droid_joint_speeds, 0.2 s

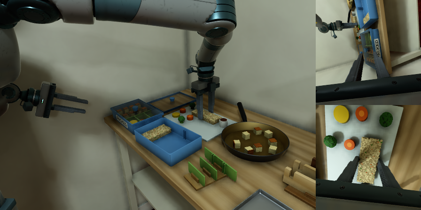R joints 58 72 -90 76 -93 58 -34, 499 -647 32, 0 0 -100, 63 -78 0, 55. L joints -7 8 -42 131 21 -59 74, 375 -139 157, 42 -79 -45, -25 37 -89, 30. Torso joints 867. Base. Camera -441 -532 512, 91 10 -41, 7 -99 -9

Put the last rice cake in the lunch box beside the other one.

[0.00, -0.01, 0.00, -0.01, 0.01, 0.01, -0.01, 0.59, 0.00, 0.00, 0.00, 0.00, 0.00, 0.00, 0.00, 0.77, 0.000, 0.000, 0.000, 0.00]
